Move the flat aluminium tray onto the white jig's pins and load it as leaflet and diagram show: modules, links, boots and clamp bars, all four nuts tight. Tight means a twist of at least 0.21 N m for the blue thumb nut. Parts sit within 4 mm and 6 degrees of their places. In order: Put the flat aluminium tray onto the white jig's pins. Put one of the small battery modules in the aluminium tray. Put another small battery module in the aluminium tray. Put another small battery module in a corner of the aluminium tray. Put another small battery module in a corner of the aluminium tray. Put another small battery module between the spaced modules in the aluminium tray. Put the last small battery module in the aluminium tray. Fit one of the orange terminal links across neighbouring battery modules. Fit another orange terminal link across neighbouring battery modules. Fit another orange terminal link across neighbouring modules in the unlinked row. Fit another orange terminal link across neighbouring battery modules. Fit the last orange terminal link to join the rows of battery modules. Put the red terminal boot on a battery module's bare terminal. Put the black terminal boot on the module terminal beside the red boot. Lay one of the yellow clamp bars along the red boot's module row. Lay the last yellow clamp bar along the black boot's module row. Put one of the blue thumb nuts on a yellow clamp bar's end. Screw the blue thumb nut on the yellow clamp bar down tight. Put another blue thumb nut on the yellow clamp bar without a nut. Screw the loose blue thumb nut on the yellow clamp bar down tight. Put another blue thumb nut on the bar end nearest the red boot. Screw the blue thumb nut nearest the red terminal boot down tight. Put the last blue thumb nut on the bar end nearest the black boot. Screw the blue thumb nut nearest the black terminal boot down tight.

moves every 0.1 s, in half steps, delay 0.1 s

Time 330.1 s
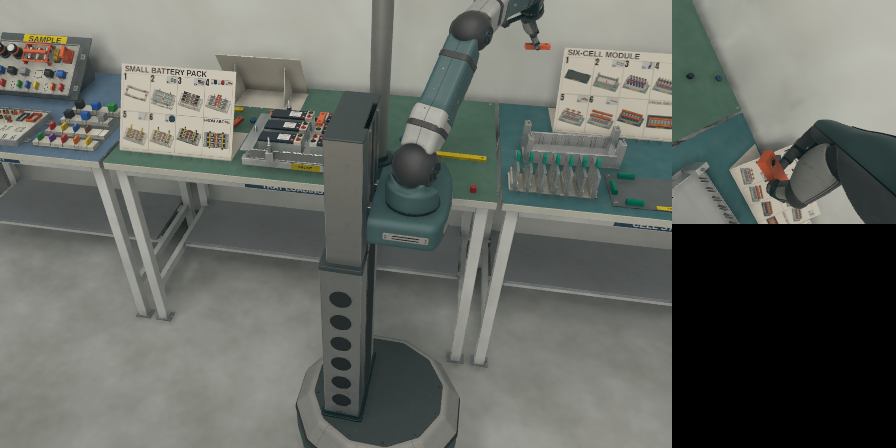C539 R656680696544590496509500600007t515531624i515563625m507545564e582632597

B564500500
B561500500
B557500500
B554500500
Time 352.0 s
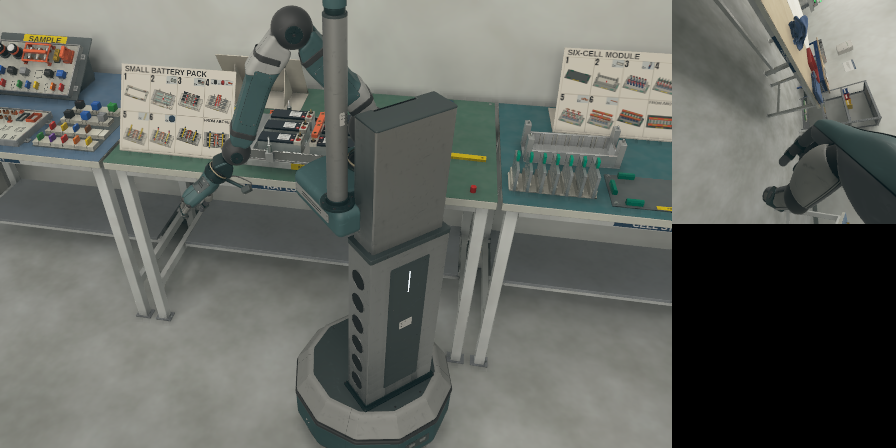C539 R395752585471589534422499437020t515522624i515571625m506543574e472626590

B547496433
B543497439
B540497444
B536497449
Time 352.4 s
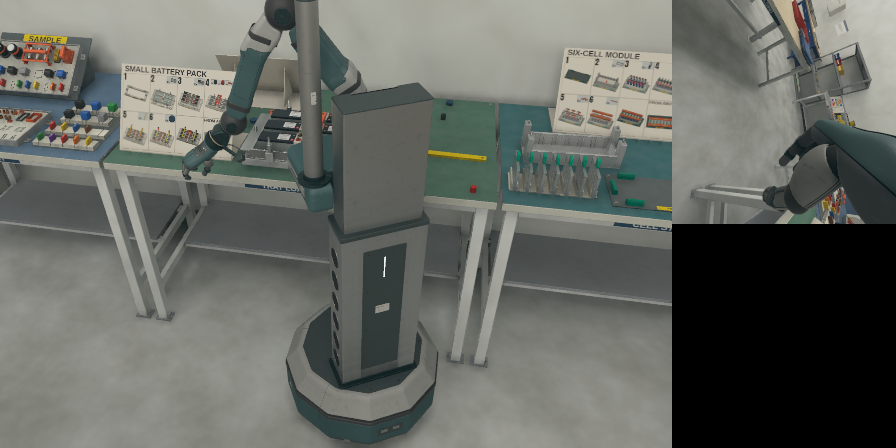C539 R389752635479589540410499456020t515522624i515571625m506543574e465626626

R500500500 B532498455
B527498463
B523498469
B518499477
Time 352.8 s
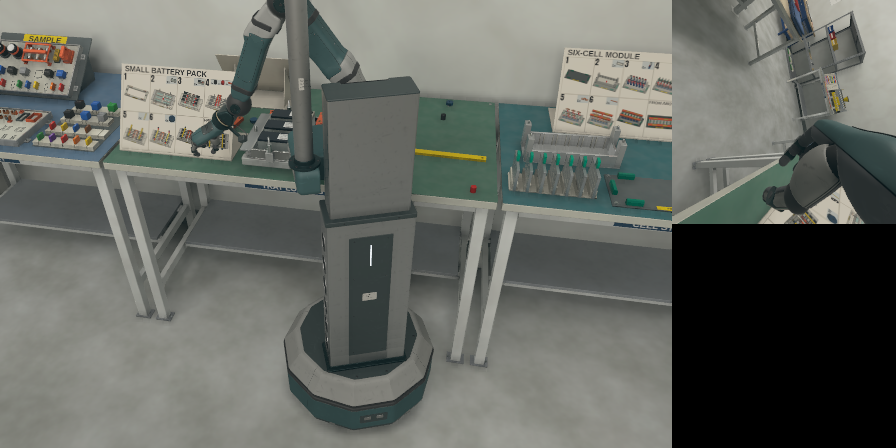C539 R391752664485589542405499468020t515522624i515571625m506543574e465626645

B513499485
R500498496 B508499490
B503499495
hold
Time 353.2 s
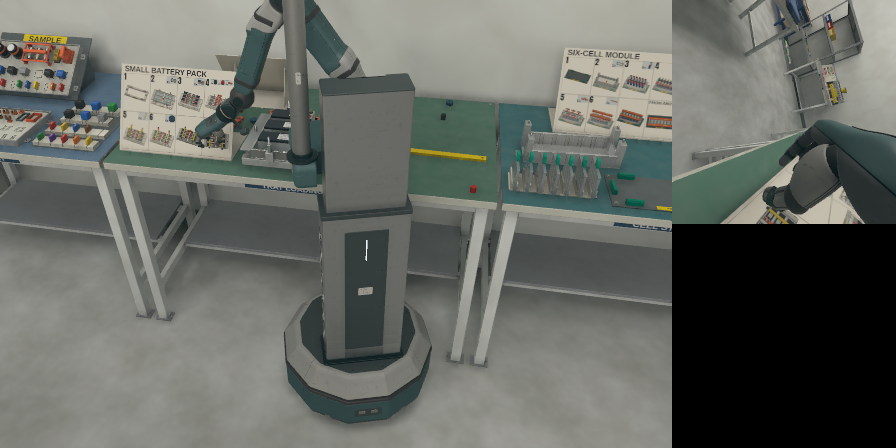C539 R391752671486589543404499471020t515522624i515571625m506543574e465626650

hold
R501500502
hold
hold
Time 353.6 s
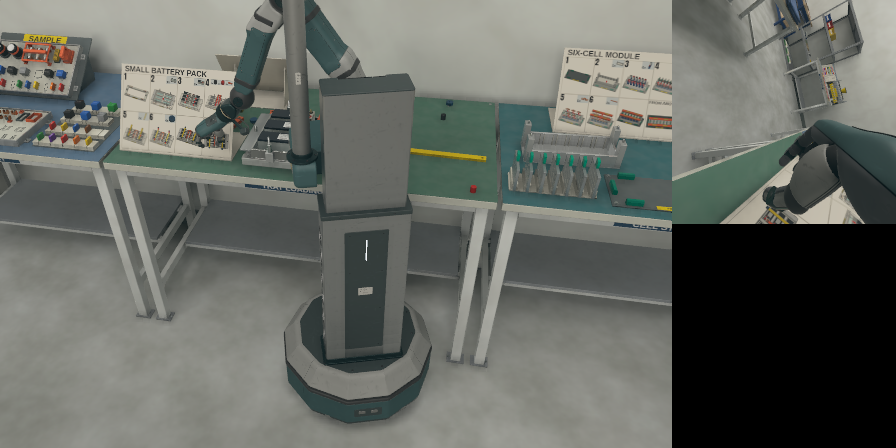C539 R391752671486589543404499471020t515522624i515571625m506543574e465626651

hold
hold
R500468500 B500500500
R500436500
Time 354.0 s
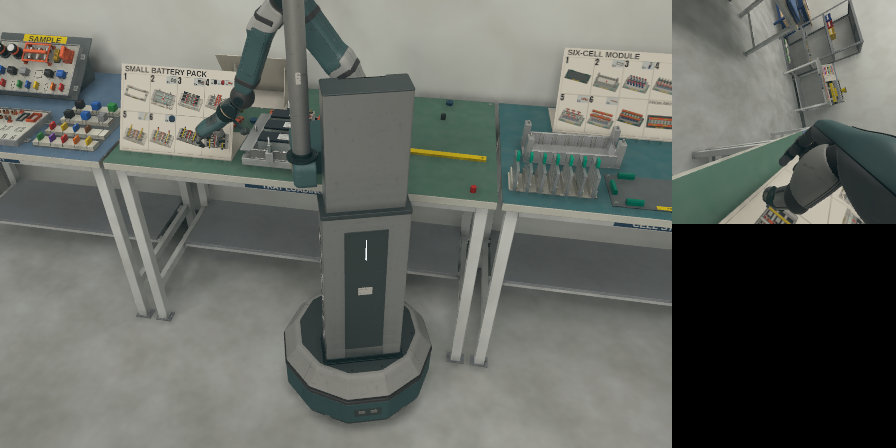C539 R391750671486589543404499471020t515522624i515571625m506543574e467624650

R502410499
R502398499
R500392500
R499390503
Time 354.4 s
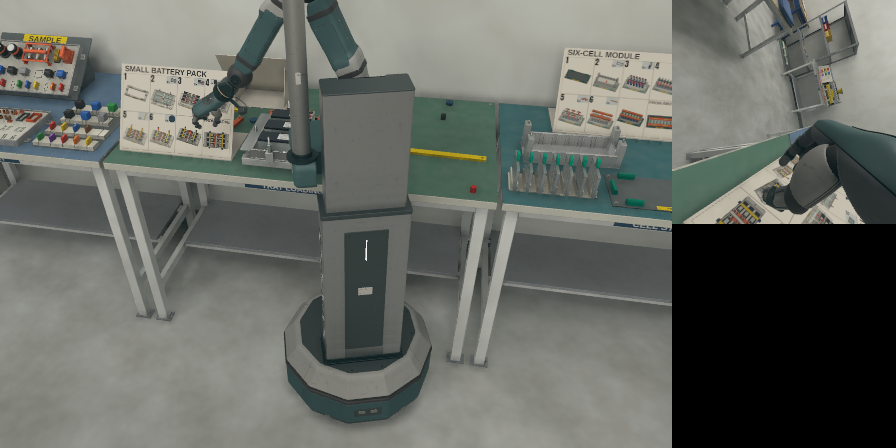C539 R392728671486589543404499471020t515522624i515571625m506543574e484616646

R501390502
R500392504500502500500
R498394514496508500500
R497402530490518503500
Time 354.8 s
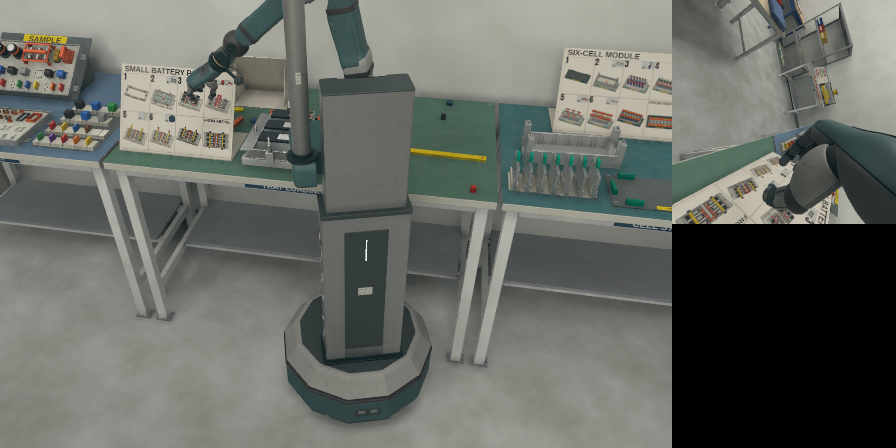C539 R392705672487590542404498473020t515522624i515571625m506543574e499612642

R494432564479536508500
R492462596470554513500
R491486612465562515500
R492496618465564520500
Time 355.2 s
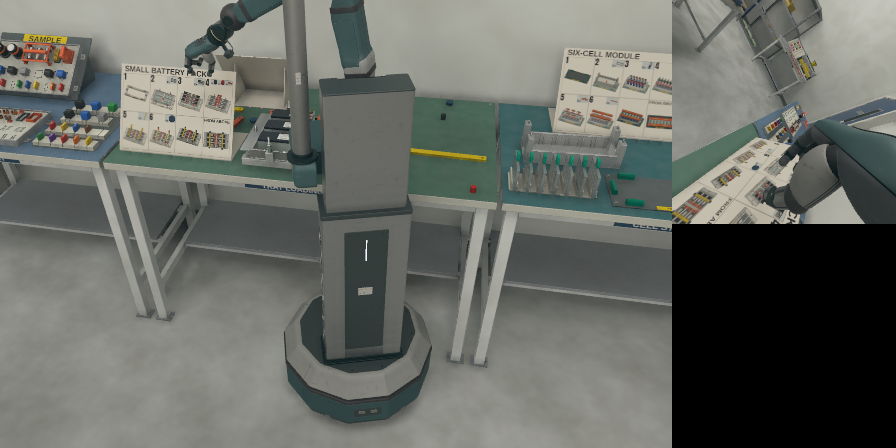C539 R390695686491595529401489504020t515522624i515571625m506543574e500612643

R495500619466562521500
R497500620469560522500
R497502620468560525500
R497502620468560525500
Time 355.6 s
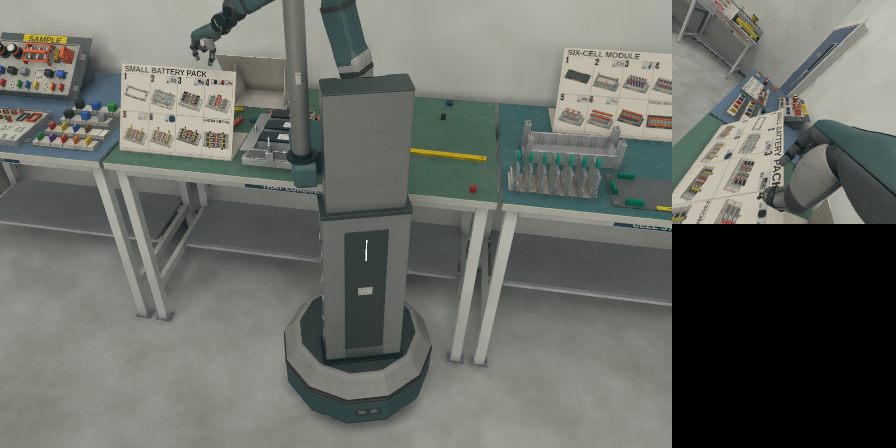C539 R388694713483598506420482557020t515522624i515571625m506543574e491615652

R500504621469558527500
R499504619471556528500
R500504616472554530500
R500506616473552531500
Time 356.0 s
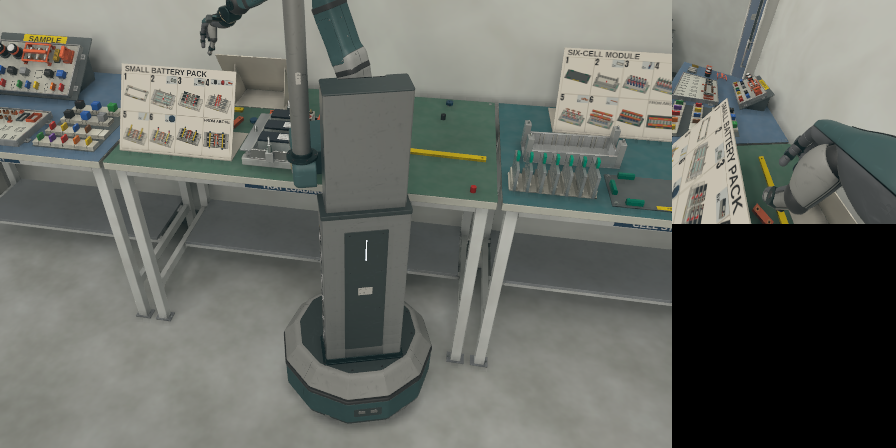C539 R386694737463593495454487588020t515522624i515571625m506543574e484619662

R501516614473552531500
R501530605475546530500
R502562575484532521500
R503592546491518513500
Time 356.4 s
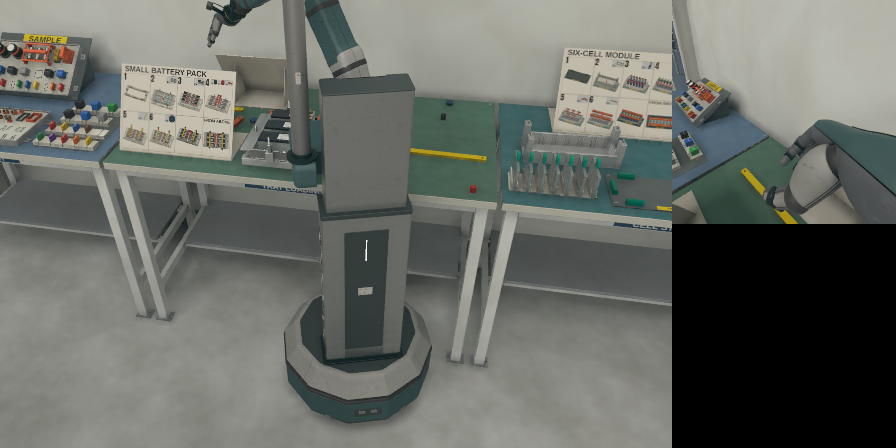C539 R385701757444582494486498599020t515522624i515571625m506543574e478626674

R504608521496510506500
R504610509
R504610503
R503610501
